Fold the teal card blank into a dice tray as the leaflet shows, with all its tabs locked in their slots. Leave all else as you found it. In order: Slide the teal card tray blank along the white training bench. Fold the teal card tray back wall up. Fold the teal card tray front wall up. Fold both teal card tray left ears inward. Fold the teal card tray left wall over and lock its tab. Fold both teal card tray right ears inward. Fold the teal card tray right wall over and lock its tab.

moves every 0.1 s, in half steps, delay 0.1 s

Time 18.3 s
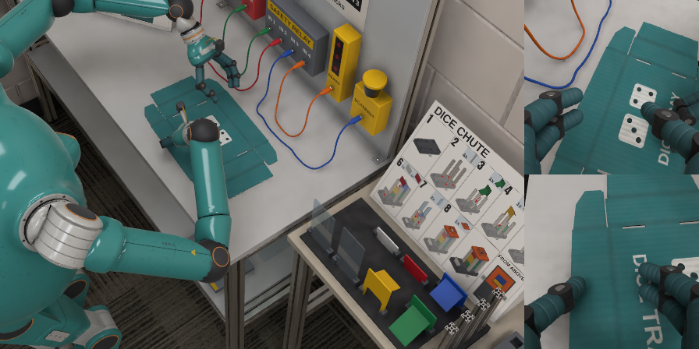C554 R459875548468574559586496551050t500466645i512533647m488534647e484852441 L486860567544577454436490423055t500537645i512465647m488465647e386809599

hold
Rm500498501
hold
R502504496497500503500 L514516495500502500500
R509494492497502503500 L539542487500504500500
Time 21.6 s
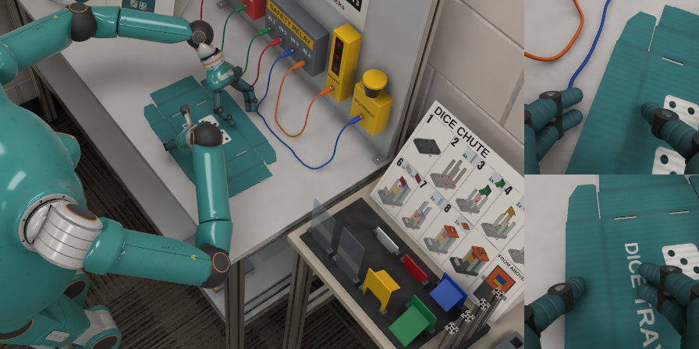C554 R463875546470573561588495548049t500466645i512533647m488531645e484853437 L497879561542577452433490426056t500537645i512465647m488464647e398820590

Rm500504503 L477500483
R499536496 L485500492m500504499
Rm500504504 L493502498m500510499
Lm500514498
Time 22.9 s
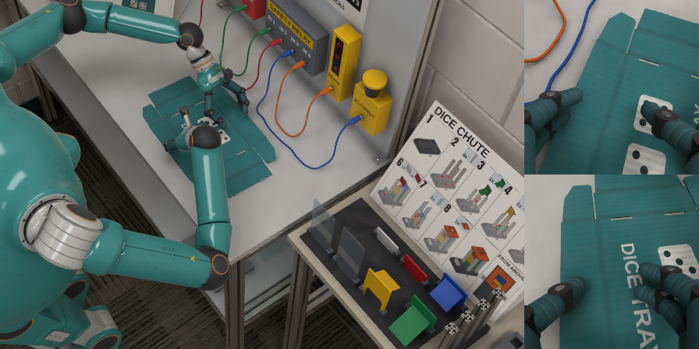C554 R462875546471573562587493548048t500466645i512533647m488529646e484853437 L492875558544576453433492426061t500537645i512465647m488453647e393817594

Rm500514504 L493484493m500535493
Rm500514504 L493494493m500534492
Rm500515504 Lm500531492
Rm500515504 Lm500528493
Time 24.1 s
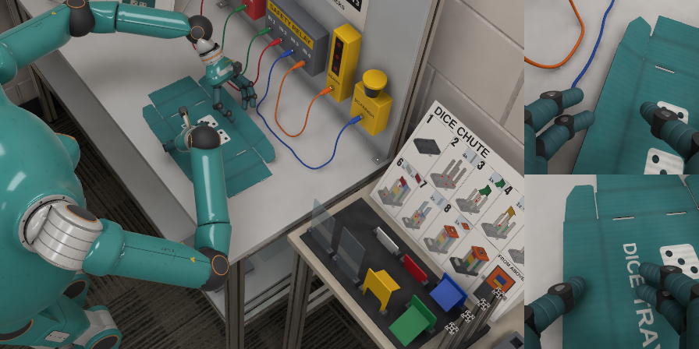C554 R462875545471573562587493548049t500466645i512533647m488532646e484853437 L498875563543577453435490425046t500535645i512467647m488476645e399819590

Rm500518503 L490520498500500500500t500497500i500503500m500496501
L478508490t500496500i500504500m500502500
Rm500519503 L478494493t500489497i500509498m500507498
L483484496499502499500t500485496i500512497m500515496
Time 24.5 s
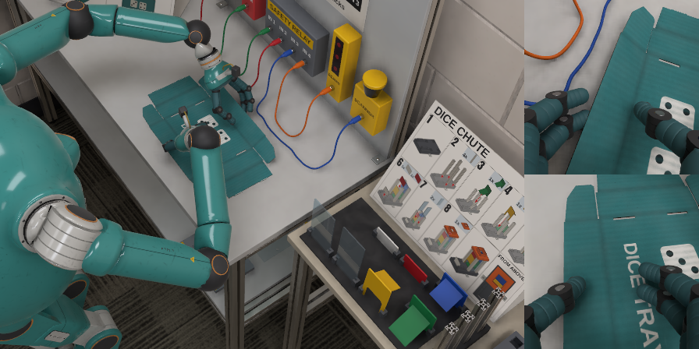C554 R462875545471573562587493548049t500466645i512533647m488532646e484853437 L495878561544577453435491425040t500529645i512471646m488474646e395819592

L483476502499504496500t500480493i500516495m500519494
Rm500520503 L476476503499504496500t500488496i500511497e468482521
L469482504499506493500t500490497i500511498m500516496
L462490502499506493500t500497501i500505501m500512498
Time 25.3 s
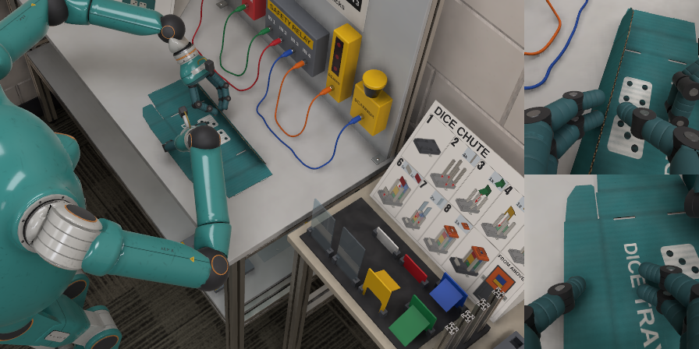C554 R462875545471573562587494548050t500466645i512533647m488532646e484853437 L480872560548572450429497429021t500519644i512482646m488479647e378818600

L479524495
Rm500521502 Lm500502499
Lm500505499
Rm500522502 Lm500508499
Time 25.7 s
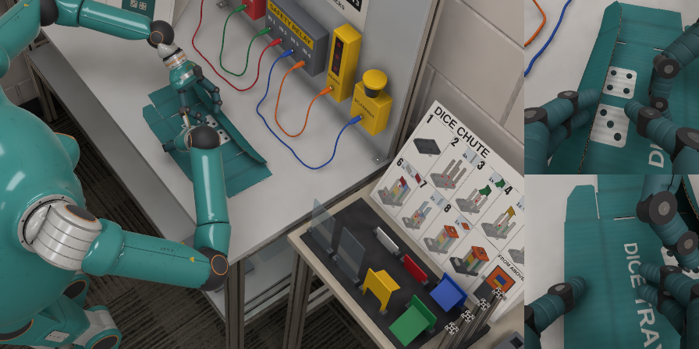C554 R462875545471573562587494548050t500466645i512533647m488533646e484853437 L476874559549571448428499431028t500521646i512481646m488471648e375819601

L504510504m500510499
R504532499 L516500509m500511498
R501524499 L533488513m500512498
R501516499 L550482517m500510498
R500508497t500498500i500501500m500521502 L556480517m500507498
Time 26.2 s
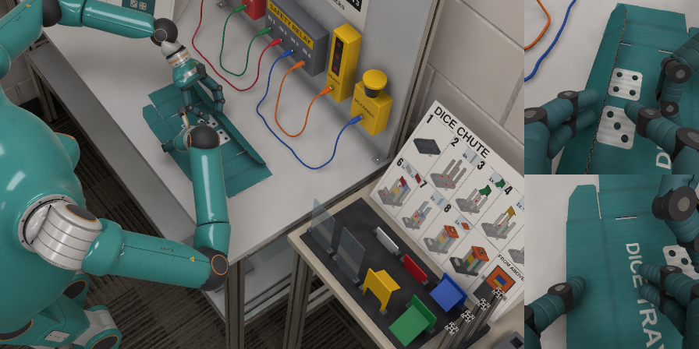C554 R461875545471573561587495548051t500466645i512533647m488535647e484853437 L481872561548571448428498431024t500521646i512481646m488480647e381819599

R501502499 L534476508504506496500e532486490
R501496499t500497500i500502500 L507472496509514492500m500502499e510478499
R500494500m500505500 L493476493513518491500m500499500
R497492500499500501500m500490499 L492486491515520489500t500499500m500497501
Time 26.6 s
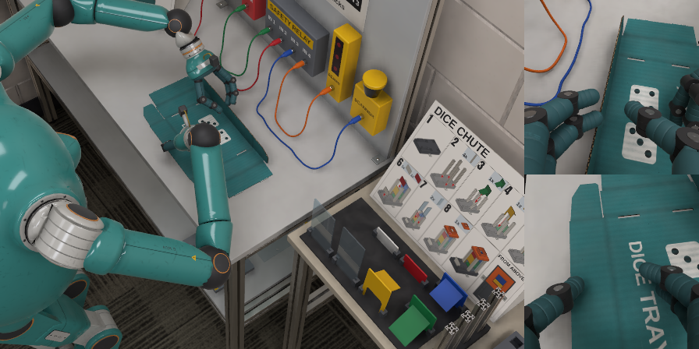C554 R461874544470574560588497548063t500464645i512534647m488554648e485852437 L486866562547571448423504437022t500521646i512481646m488485645e385815598

R495492494500496494500m500483498 L489500488515522489500
R492490491503490489500m500484498 L488512487516526488500t500498500i500502501
R492490488505482482500m500490499 L487522488516524488500t500496499i500502500m500501500
R491494487507478478500 L488528487512522489500t500498500m500501501
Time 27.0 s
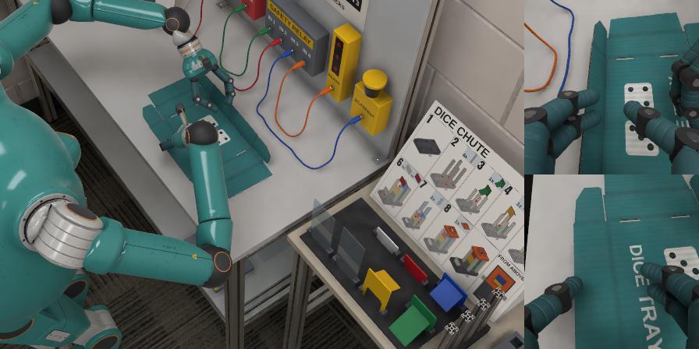C554 R460872543471575559585491553057t500463645i512535647m488539647e486850437 L484866559544573448414519453021t500520646i512481647m488482646e384816598

R492496485507478475500 L488532489512520489500t500496499i500502499m500502500
R492496485506480476500 L489534491512518492500t500493498i500505499m500505499
R495498491504486486500 L495522494507510496500t500501500i500501500m500501500
R497502497 L497510497t500502501
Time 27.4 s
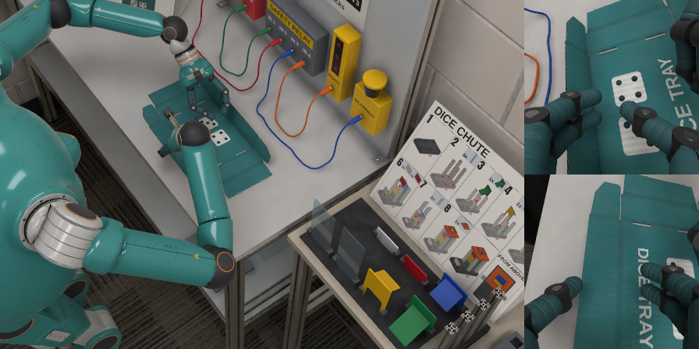C554 R458870540476577559572473564055t500463645i512535647m488536647e488848435 L482872557542575448410528467012t500514644i512484646m488485646e383819598

R499502501500500500500 Lm500498501
R499502501
hold
hold
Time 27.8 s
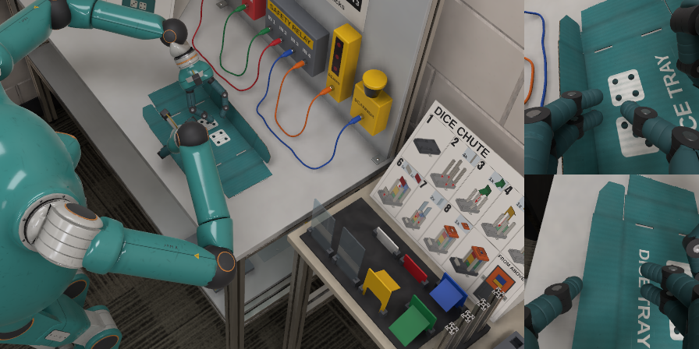C554 R458870540476577559572473564055t500463645i512535647m488536647e488848435 L481873557542575449410529467017t500517646i512484646m488484647e383819598

hold
L500504500
R501504499 L501504499
hold
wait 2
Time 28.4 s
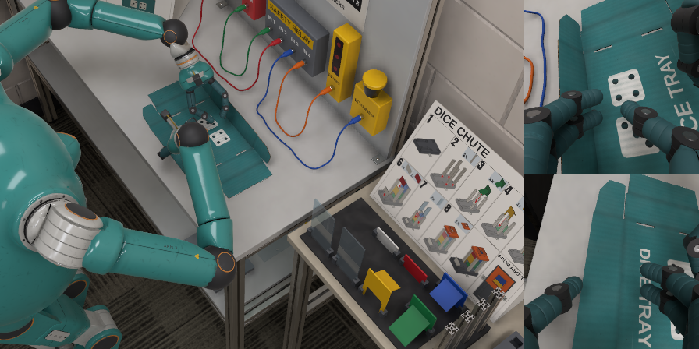C554 R458871540476577559572473564055t500463645i512535647m488536647e488848435 L482873557542575449410528467017t500517646i512484646m488484647e383819598

R492508497 L501516499506512495500
R486516494 L501530499513522488500
R490522495 L502534496516524488500
R499522499501500499500 L503530497516524488500
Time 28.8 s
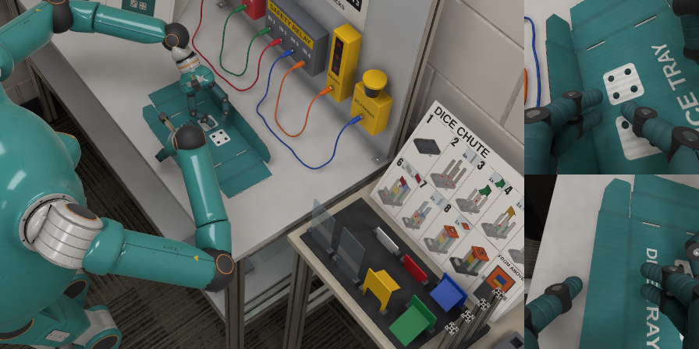C554 R457873539476577559572473564055t500463645i512535647m488536647e487850434 L482878556541576449409537482017t500517646i512484646m488484647e385822597

R500516500 L501520499510516493500
R500506500
Lt500503501
Lt500505502
R504504502t500498501 L500512503
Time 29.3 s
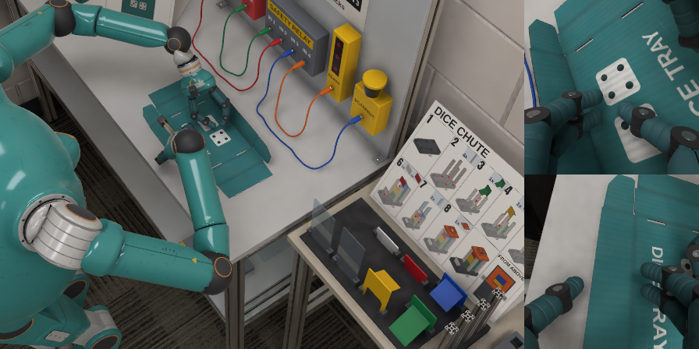C554 R456875539476576560572472564054t500465645i512535647m488536647e486851433 L482879556539577449409540490014t500514644i512484646m488484647e385823596

R515502508500500500500 L497524500t500506502
R529500517500498500500 L493538498t500507502
R534500520 L493538498t500509503
R531498520 Lt500513506
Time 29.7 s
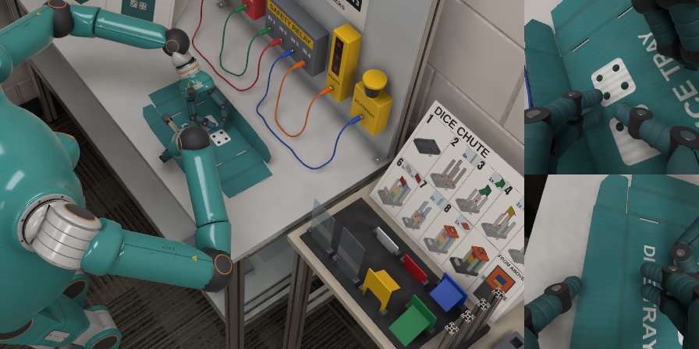C554 R460874541475576559571473565056t500463646i512535647m488536647e487849435 L481881555540576449409541490008t500508640i512484646m488484647e384824596

R520498514 Lt500517508
L501528501t500520509
Rt500506500 Lt500523509
Rt500508500 Lt500525509
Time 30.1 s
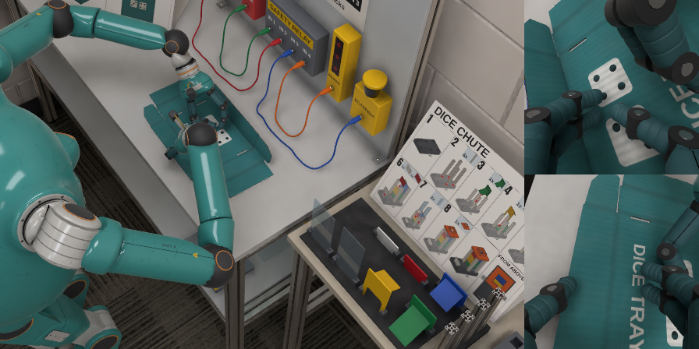C554 R462874543474576559571473565061t500457646i512535647m488536647e487848436 L481881555540576449409541490007t500508641i512484646m488483647e384824596

R510500505t500509499 Lt500527509
R515500508t500510499 Lt500528509
R522498513t500511499 Lt500530509
R522488513t500513499 Lt500532508
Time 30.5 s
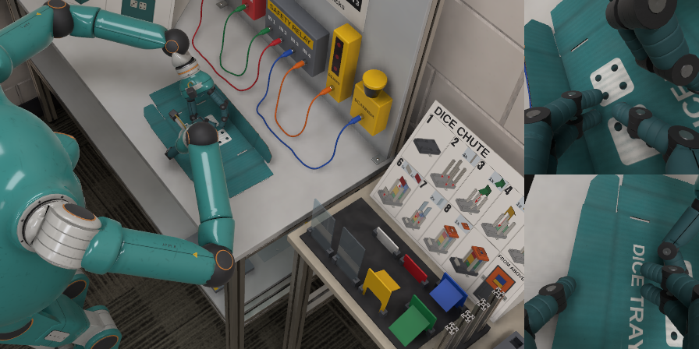C554 R463874543474577559571474566064t500455646i512535647m488536647e487848437 L481880555541576449410542490009t500509642i512484646m488483647e385824596

R516480509t500516498 Lt500533508
R515474508t500519498e512482505 Lt500534508
R515474508t500520497 Lt500534508
R515476508t500521497 Lt500535507
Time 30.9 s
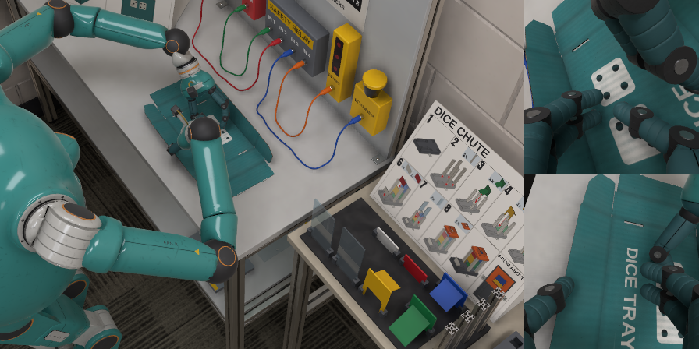C554 R464870544474577559571474566063t500456646i512535647m488536647e489845438 L482880555541576449410542490010t500510643i512484646m488483647e385824596

R514480509t500522497 Lt500536507
R512488508t500521497 Lt500536507
Rt500519497 Lt500536507
hold
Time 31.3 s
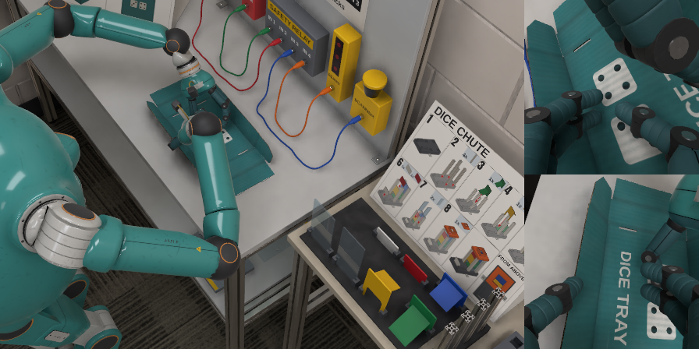C554 R464866544474577559571474566052t500466645i512535647m488536647e490844439 L482880556541576450410542489012t500512643i512484646m488483647e385824596

Lt500537506
R508506506t500511498
R490512495t500509499 Lt500538506
R470520481t500509499i500498500m500498500 Lt500538506
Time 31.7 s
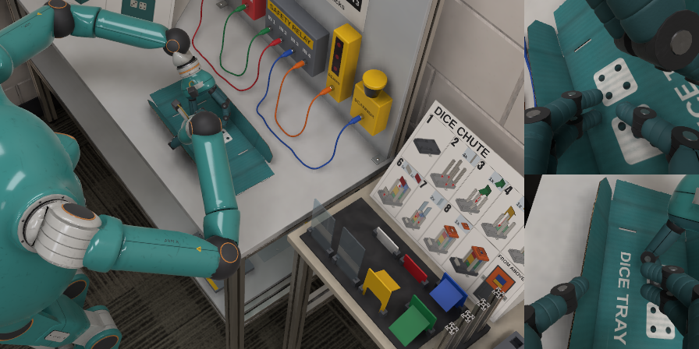C554 R463867543474577559571474566047t500471644i512535647m488536647e490844438 L482880556542576449410542489013t500513643i512484646m488483647e385824596

R466524477t500506499 Lt500538506
R471520480501500499500t500503500i500497500m500497500
R482526486500498500500t500493502i500497500m500496500
R496530496t500494502i500497500
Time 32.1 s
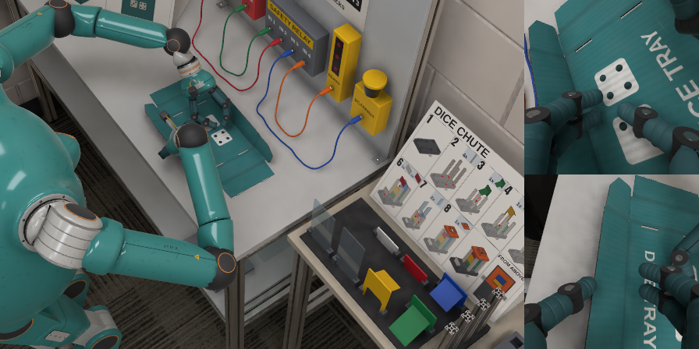C554 R457872538475576559570472565040t500476644i512533647m488533647e488848433 L483880556542576449410542489014t500514643i512484646m488483647e385824596

R514520506t500494501i500496500m500495500
R525508516t500500501 Lt500538506
R525492516500502503500t500500501i500499500m500499500
R521482511498502507500t500506499i500497499m500497499
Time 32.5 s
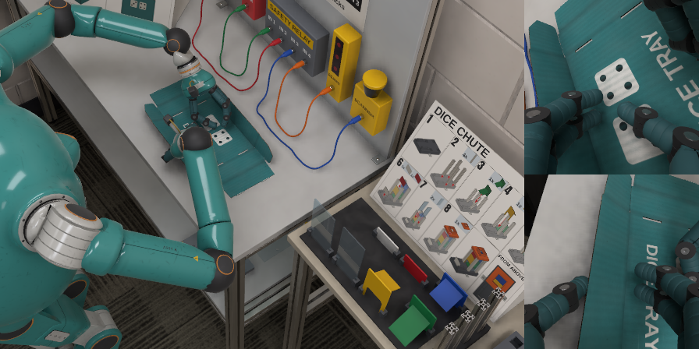C554 R461874540474576559571473565042t500470646i512529647m488529647e488848434 L483880556542576449410542489014t500514643i512484646m488483647e385824596

R522476507498504510500t500515496i500491498m500491498
R527476506498506513500t500520494i500487497m500487497
R532482506496508517500t500521492i500486496m500486496 Le497506500
R538490509496508520500t500518492i500489497m500489496 L486536496
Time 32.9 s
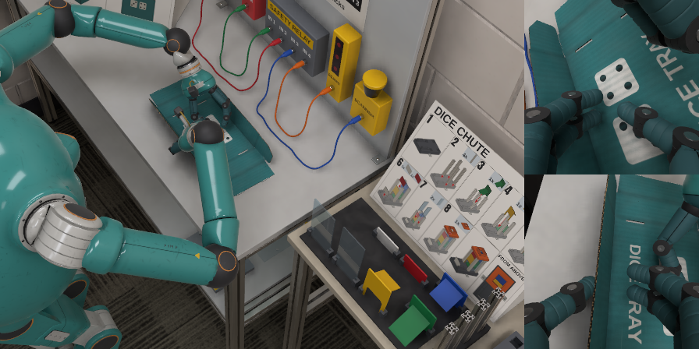C554 R465869542469575559576482563017t500484643i512518644m488518644e489846435 L483880556542576449410543489014t500514643i512484646m488483647e385823596

R542500511496508520500t500512494 L486532496
R545506514496508520500t500505498i500499500m500499500 L488528495
R540518515495508518500t500510497i500492498m500492499 L488522495
R530528513495506515500t500508498i500493499m500493499 L485518495
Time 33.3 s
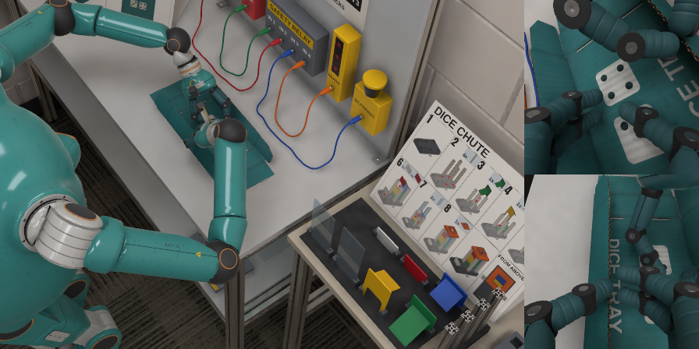C554 R474870544461572558581496559001t500493639i512512642m488511642e489846438 L483879556541576450410542489017t500517644i512484646m488483647e385822596

R519522507498504510500t500504500i500497500m500497500
Rt500498502i500504502m500504502 L489524497t500530504
Rt500488506i500509505m500510505 Lt500528504
Rt500487507m500508505 Lt500526504
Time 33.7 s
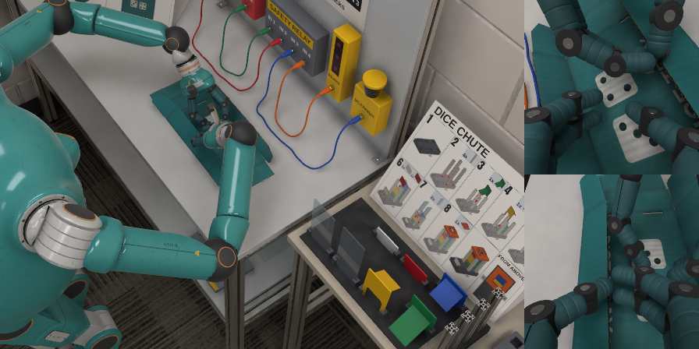C554 R476871545459570558582500558003t500491641i512511643m488511643e489846439 L482878555541576450410542489022t500522646i512484646m488483647e385822597

R499514501t500489505i500504503m500503503 Lt500524504
R475504493499498499500t500501500 Lt500523504
R451492485499496499500t500507497i500498499m500498499 Lt500521504
R441498488502496496500t500508498i500497499m500497499 Lt500520504
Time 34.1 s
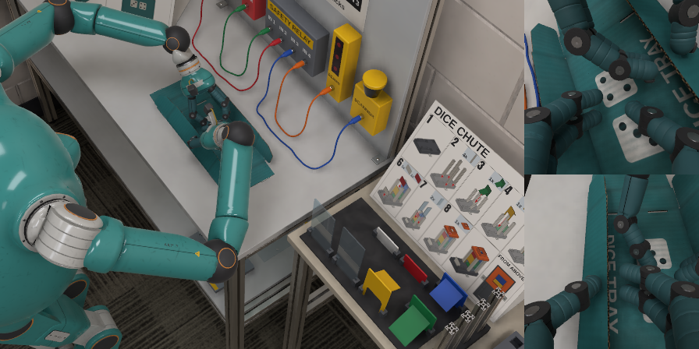C554 R471871543459571557581500559013t500485645i512515646m488514646e488847437 L482878555541576449410541489021t500521646i512484646m488483647e385822597

R445510495505498493500i500497499 L493528498500500503500t500519504
R465512499t500504499i500497499m500498499 Lt500518504
Rt500504499i500496499m500497499 L493526498t500517503
Rt500504498i500496499m500496499 Lt500517503
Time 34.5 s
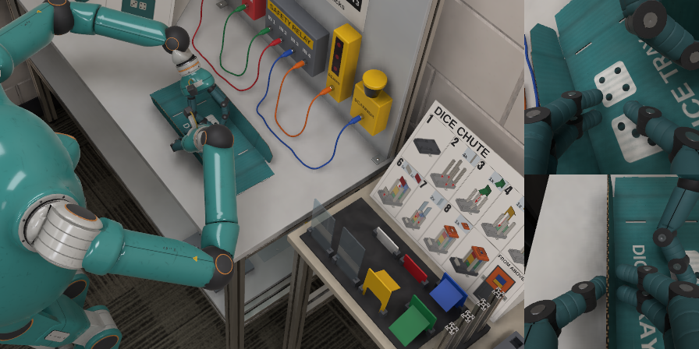C554 R463872543460571559581496559004t500490643i512511645m488511645e487850436 L482878555541576449410541489019t500520646i512484646m488483647e385822597

Rt500505498i500496499m500496499 Lt500516503
Rt500505498i500496499m500496499 Lt500515503
Rt500505498m500496499
Rt500506498i500496499m500495499 Lt500515504
Rt500507497m500495498 Lt500514504
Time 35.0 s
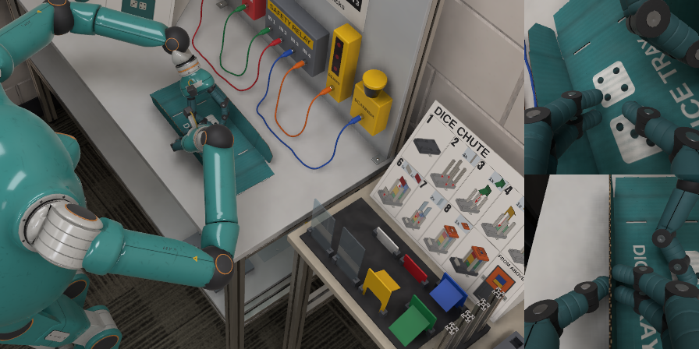C554 R463872543460571558580496559000t500492643i512508644m488509645e487850436 L481879555540576449409541489018t500518645i512484646m488483647e385822597

Rt500508497i500495498m500494498
Rt500509496i500494498m500493497 Lt500514504
Rt500509496i500493498m500492497 Lt500513504
Rt500510495i500492497
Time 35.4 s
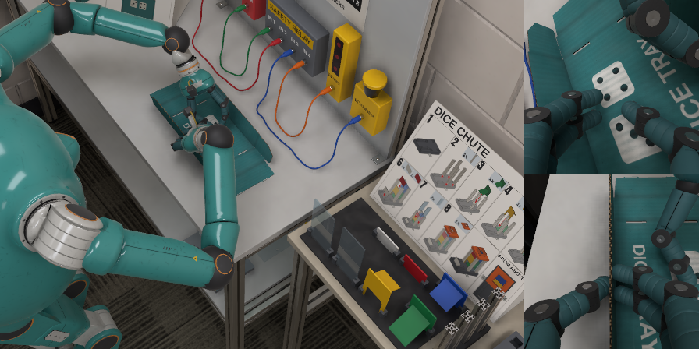C554 R463872543460571559580496559000t500493643i512507645m488508645e487850436 L481879555540576449409541490017t500518645i512484646m488483647e385822597

Rt500511495m500491497
R503502503t500512494i500491496m500490496 Lt500513504
Rt500513494i500490496
R501502501t500514493i500489495m500489495 Lt500512504
hold
Rt500515492i500488495m500488495
Rt500516491i500487494m500487494
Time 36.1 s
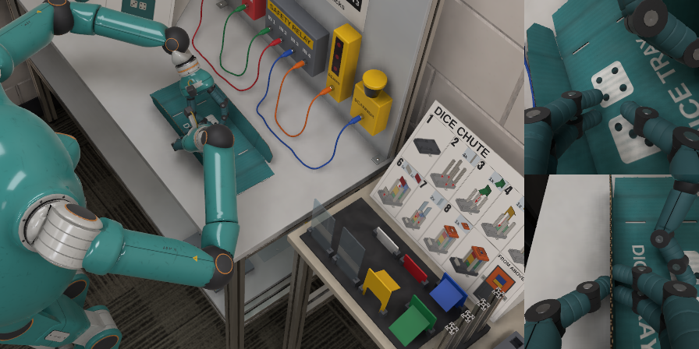C554 R463872543460571559580496559000t500494643i512507645m488507645e487850436 L481879555540576449409541490016t500517645i512484646m488483647e385822597

R501504501
R501510501t500518490i500486493m500486493 L499518499
R501512501 L499512499
Rt500519489i500485493m500485493 L497502497
L493486501t500515503i500497501m500497500
Rt500520488i500484492m500484492 L485460508t500514502
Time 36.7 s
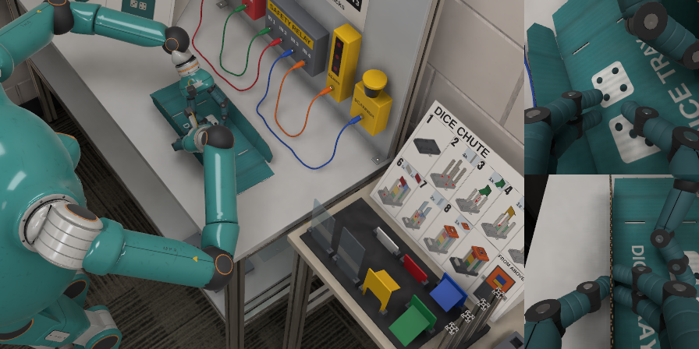C554 R463873543460570559580496559000t500494643i512507645m488507645e487850436 L481878555540577449409540490020t500521647i512484646m488483647e384821597

L479440519t500512499i500493500m500493499
L477438528t500499498i500494500m500494500
L479454540497496503500t500496498i500493500m500494500
L483480550490486507500t500494498m500496500e475482511
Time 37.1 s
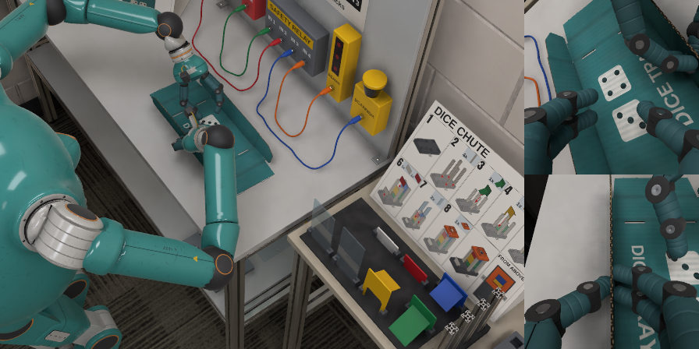C554 R463873543460570559581496559000t500494643i512507644m488507645e487850436 L476866560540577450409540489038t500532647i512477647m488477647e378815601

L490498555485478511500t500497499m500497500
L494502548484474512500
L498502540482474513500t500501500i500499500m500498500
L498502537482474513500i500499500
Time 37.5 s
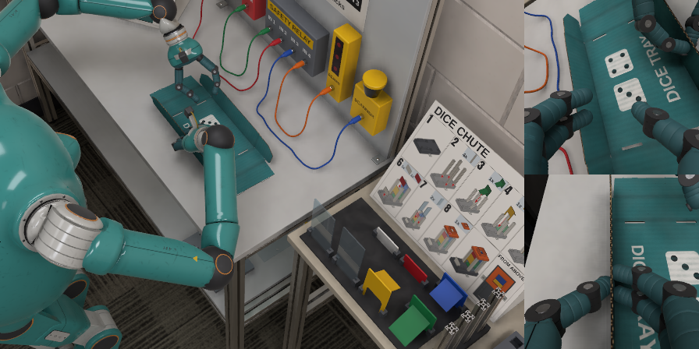C554 R463873543460570559581496559000t500494643i512507644m488507645e486850436 L474864570542575449410531470037t500528646i512474647m488474647e374814602

L498504534484474512500i500498500
L497504532484474512500i500499500
L498502534484472512500t500501500i500499500m500499500
L500502533482472513500i500499500
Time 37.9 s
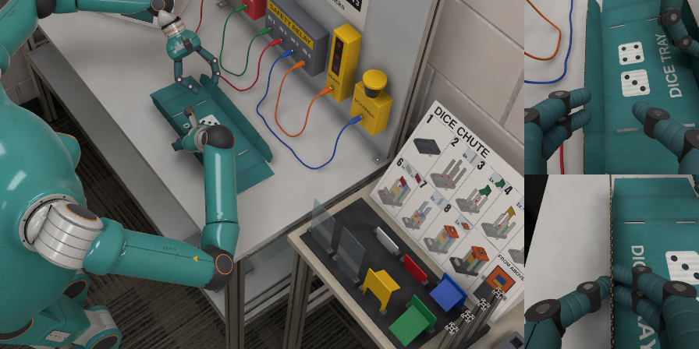C554 R463873543460570559581496559000t500494643i512507644m488507645e486850436 L474865578546572448416517449039t500529646i512473647m488473647e372814603

L498504537482474513500t500502500i500498500m500497500
L495504542484476512500i500498500m500498500
L492514542488480511500t500503500i500496500m500496500
L494536532494490505500t500503500
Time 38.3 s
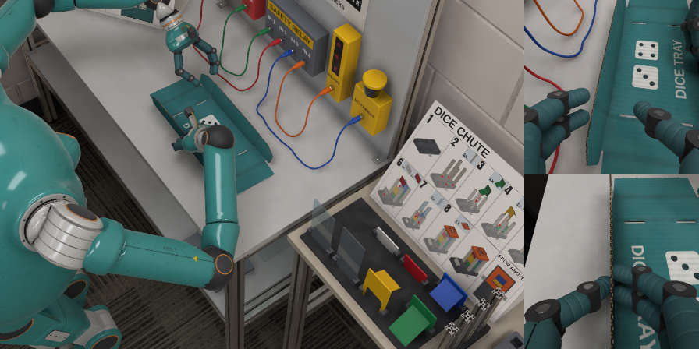C554 R463873543460570559581496559000t500494643i512507644m488507645e486850436 L473865586549571449426502432043t500530646i512471647m488470647e371815603

L495554521t500504500i500496500m500496500
L494560514e500522494
L482548500t500504500i500496500m500496500
L457520482
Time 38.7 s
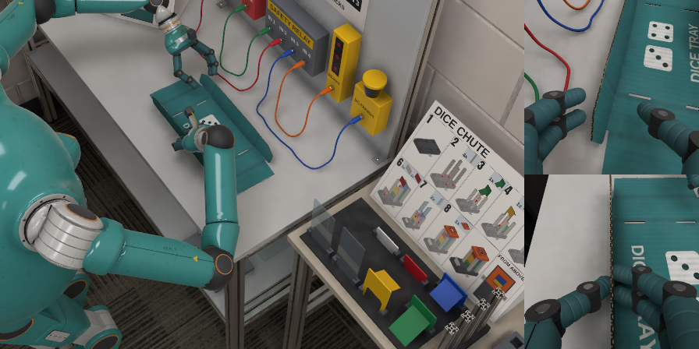C554 R463873543460570559581496559000t500494643i512507644m488507645e486850436 L471876590549570449428500431051t500534646i512467647m488467647e370819602

L445502463m500498500
L455496446
L482498435
L514502426
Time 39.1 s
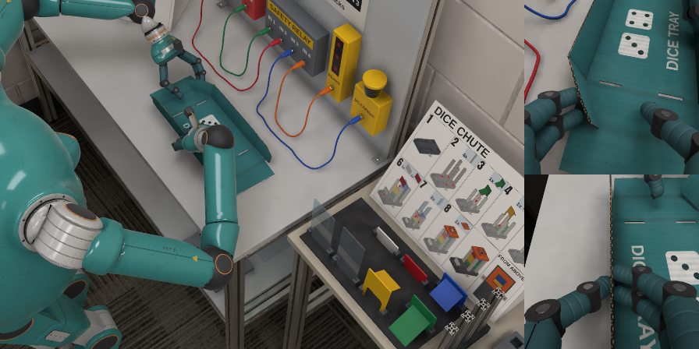C554 R463873543460570559581496559000t500494643i512507644m488507645e486850436 L461876581550571449428500430056t500536645i512463647m488465647e360817604

L524500446t500502500i500500499m500498500
L504494496
L482490534t500503500i500498500m500497500
L473488548e476484506
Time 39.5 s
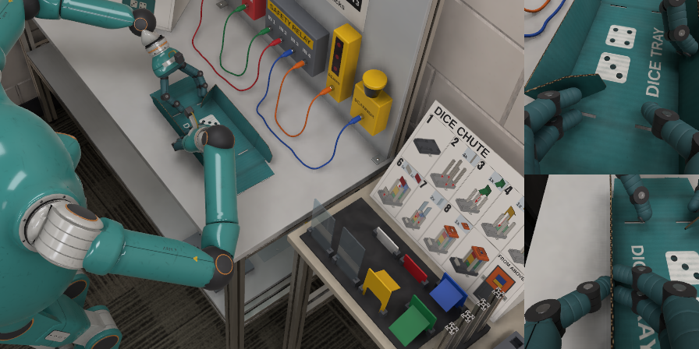C554 R463873543460570559580496559000t500494643i512507644m488507645e486850436 L463876574549571449428500430058t500538645i512464646m488463647e360817604

L479488540
L490494519
hold
L500502500
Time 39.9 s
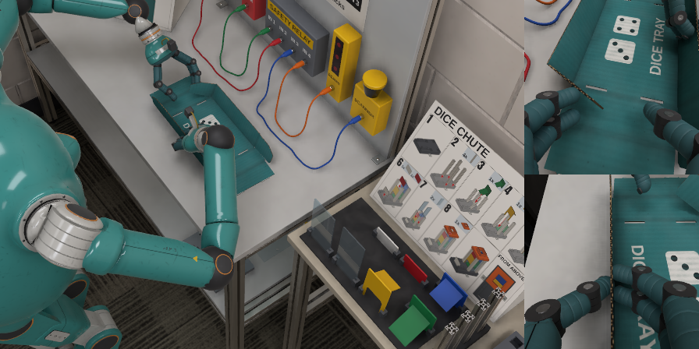C554 R463873543460570559581496559000t500494643i512507644m488507645e486850436 L459874581549570449428500431061t500539645i512462647m488462647e358815605

hold
L491496505500498500500t500501500i500498500m500498500
L472486514500494500500
L454480517500492500500t500502500i500497500m500498500
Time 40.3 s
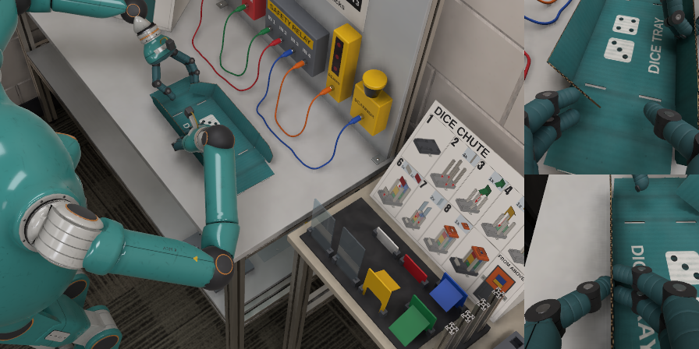C554 R463873543460570559581496559000t500494643i512507644m488507645e487850436 L457872582550571450430500429062t500540645i512461647m488461647e354813605

L443482508500492500500t500502500m500498500
L444490494500492500500t500504500i500497500m500497500
L450506477
L466524474
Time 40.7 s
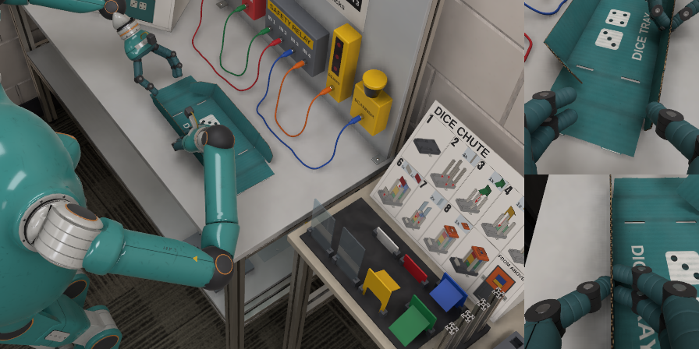C554 R463873543460570559581496559000t500494643i512507644m488507645e486850436 L445870581553571453433501425068t500543645i512458647m488458647e342808605

L488546484
Rt500521488i500483492 L513546502
L538524528
L557502537t500501500i500498500m500498500e555520502
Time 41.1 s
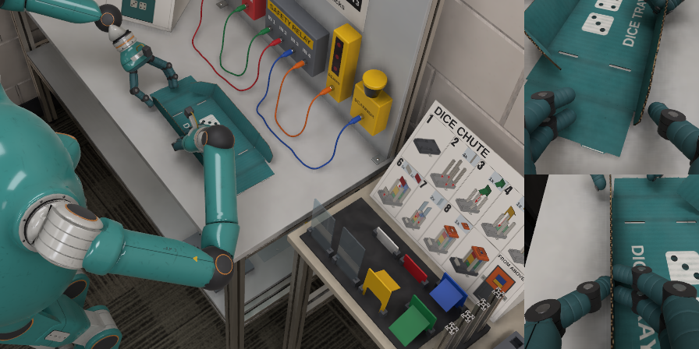C554 R463873543460570559581496559000t500494643i512507645m488507645e486850436 L447878581553571453433500425070t500544645i512458647m488458647e344813605

L567496521
L564500491500504500500t500498500i500501500m500501500
L549504453500512500500
L540502424500520500500
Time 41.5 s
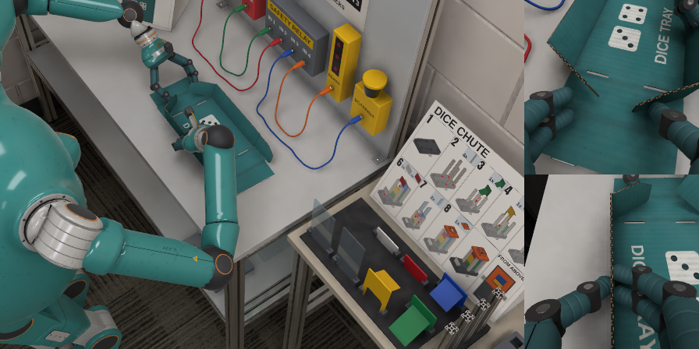C554 R463873543460570559581496559000t500494643i512507645m488507645e486850436 L459878579551570450430500429069t500544645i512457647m488457647e357817604

L539502409501526501500t500491499i500508499m500508499
L539502414501522501500t500484498i500513499m500513499e560508489
L532500439500510500500t500484498i500513499m500513499e543502491
L513500478e516500497
